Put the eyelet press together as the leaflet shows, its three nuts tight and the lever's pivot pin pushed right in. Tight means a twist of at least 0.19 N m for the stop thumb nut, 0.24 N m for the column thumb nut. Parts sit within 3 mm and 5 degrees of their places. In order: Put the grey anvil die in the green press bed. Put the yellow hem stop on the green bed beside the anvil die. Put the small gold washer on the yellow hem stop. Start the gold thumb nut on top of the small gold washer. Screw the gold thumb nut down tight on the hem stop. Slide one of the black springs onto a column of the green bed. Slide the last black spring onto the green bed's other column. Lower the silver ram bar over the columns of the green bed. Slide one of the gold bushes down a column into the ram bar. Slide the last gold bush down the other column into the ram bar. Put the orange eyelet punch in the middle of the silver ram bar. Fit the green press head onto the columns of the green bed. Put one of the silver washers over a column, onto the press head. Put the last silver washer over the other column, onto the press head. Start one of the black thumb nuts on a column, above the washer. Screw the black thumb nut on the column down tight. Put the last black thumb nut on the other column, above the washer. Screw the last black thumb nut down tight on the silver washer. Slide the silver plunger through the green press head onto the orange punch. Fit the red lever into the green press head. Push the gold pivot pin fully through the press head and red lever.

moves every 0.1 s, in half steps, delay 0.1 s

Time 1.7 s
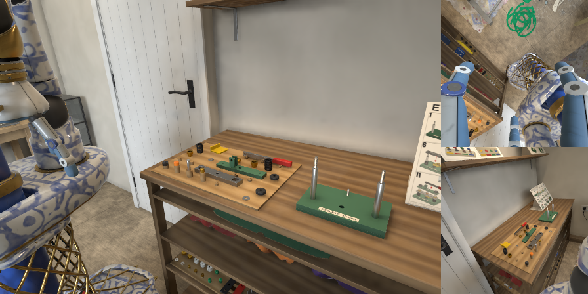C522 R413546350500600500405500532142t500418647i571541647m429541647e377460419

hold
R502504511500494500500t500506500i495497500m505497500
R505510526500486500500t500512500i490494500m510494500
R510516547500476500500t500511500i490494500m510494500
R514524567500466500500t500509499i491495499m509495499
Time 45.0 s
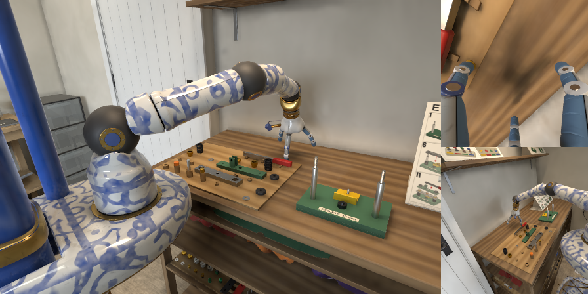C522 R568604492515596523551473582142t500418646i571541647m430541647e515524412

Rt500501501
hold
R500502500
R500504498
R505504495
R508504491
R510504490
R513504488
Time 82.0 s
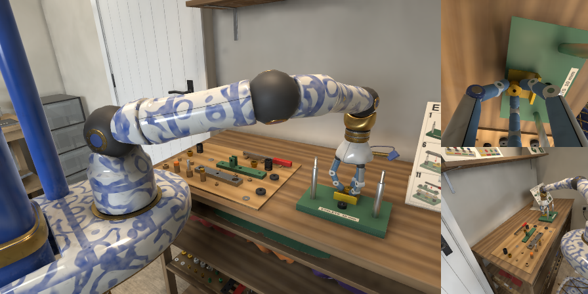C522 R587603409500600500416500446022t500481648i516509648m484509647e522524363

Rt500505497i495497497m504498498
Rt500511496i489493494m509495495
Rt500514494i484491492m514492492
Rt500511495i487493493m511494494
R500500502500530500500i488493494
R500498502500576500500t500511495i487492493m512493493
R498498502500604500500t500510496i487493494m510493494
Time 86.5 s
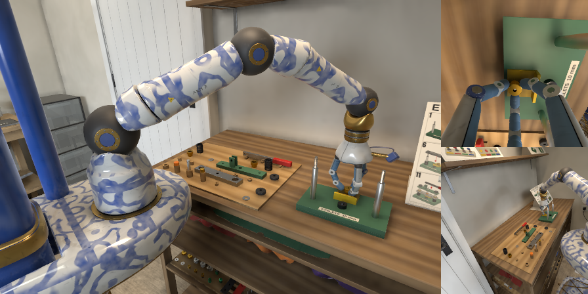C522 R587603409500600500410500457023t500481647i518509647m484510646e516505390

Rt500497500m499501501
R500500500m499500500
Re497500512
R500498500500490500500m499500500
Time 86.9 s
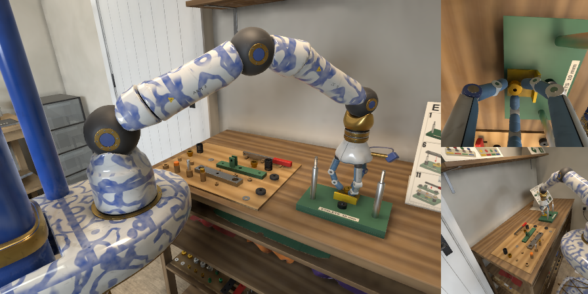C522 R587603409500600500410500456028t500478647i519511646m482511646e516505390

R500494500500450500500
R500492498500408500500
R500496500500390500500
R500498500500388498500
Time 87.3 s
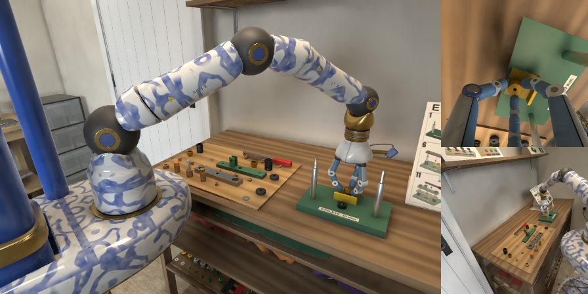C522 R587602409500600500432500427029t500477647i520511646m481511646e516505390

R500500500500390498500
R498500500500390500500e506506475
R498500500500388500500
R500498498500388498500
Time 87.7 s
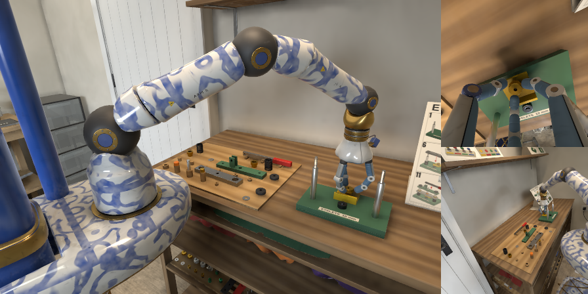C522 R587602409500600500520500402029t500477647i520511646m481511646e517506384

R500500500500390498500
R500500502500390500500e507512475
R500500500500388500500
R500500498500388500500
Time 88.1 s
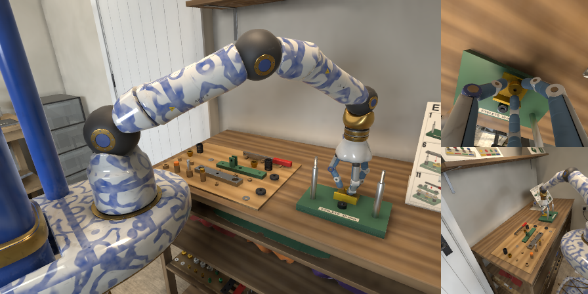C522 R587602409500600500587500451029t500477647i520511646m481511646e518508379

R498500500500390500500
R500500500500390500500
R500500500500388500500e505516478
R500500500500388500500
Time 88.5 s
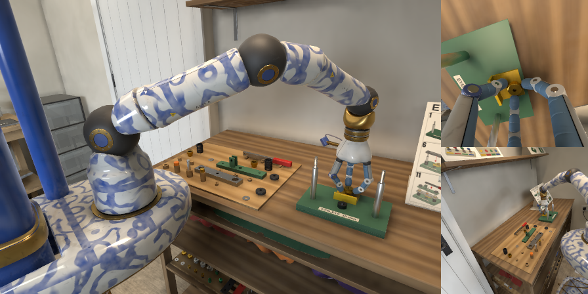C522 R587602409500600500594500533029t500477647i520511646m481511646e519511375

R500500500500390500500
R500500500500390498500
R500500500500390498500e504516480
R500500500500388500500
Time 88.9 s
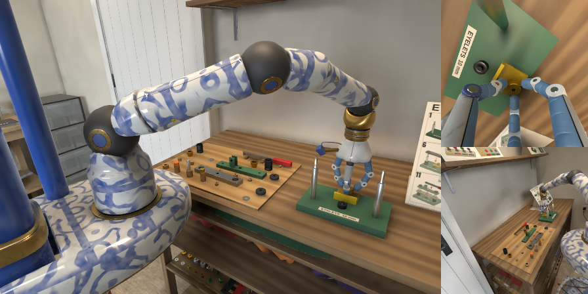C522 R587602409500600500538500593029t500477647i520511646m481511646e520514371

R500500500500388500500
R498500500500390500500
R498500500500390498500
R500500500500388498500e503514484
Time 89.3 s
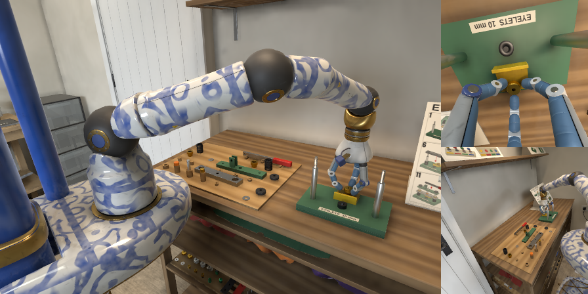C522 R587602409499600500456500590029t500477647i520511646m481511646e520516368

R500500500500388500500
R500500500500390500500
R500500500500390498500
R498500500500388498500e502518482
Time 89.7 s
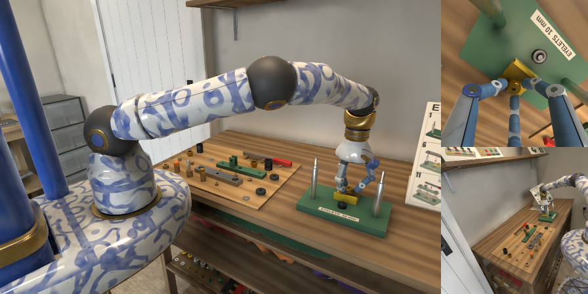C522 R587602409499600500403499526029t500477647i520511646m481511646e521519366

R500502500500388498500
R500504500500400498500e503520486
R500502500500440498500
R500502500500480500500
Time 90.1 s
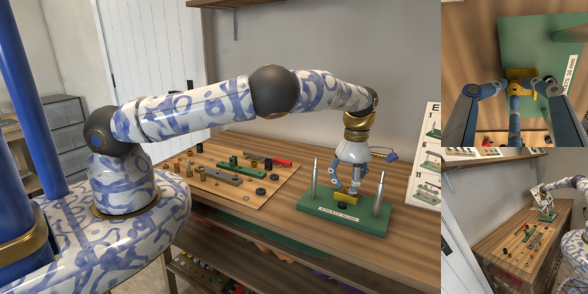C522 R587603409500600500412500452029t500477647i520511646m481511646e522523363

hold
hold
Rt500504500i497499500m502499500
Rt500506500i496498500m504498500
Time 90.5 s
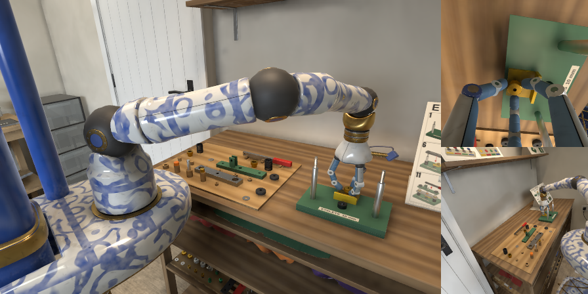C522 R587603409500600500414500448029t500478647i520511646m481511646e522523363

Rt500506500i496498500
Rt500500499i496497500m504498500
Rt500500499i501500500m504498500
Ri501500499m504498500
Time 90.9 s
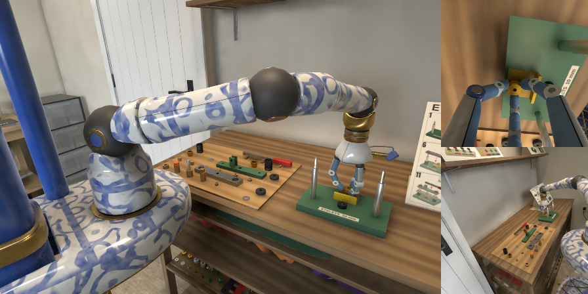C522 R587603409500600500414500449022t500480647i517510647m485509647e522523363

Rt500505498i495497497m503498498
Rt500509497i489494496m507496496
R500500500500512500500t500511496i486492494m510494494
R498498500500552500500
R498498500500592500500
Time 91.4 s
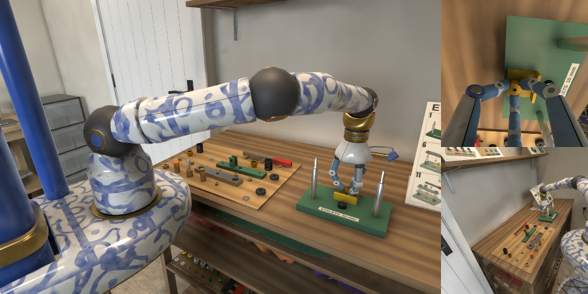C522 R587603409500600500410500457019t500482647i516509646m486508646e522523363

R500500500500608502500t500511495m511494494
R498498500500610502500t500512495i486492493m513494493e498492508
R498498500500612500500t500513494i485491492m515493492
R498498500500612500500t500514493i484491491m515493491
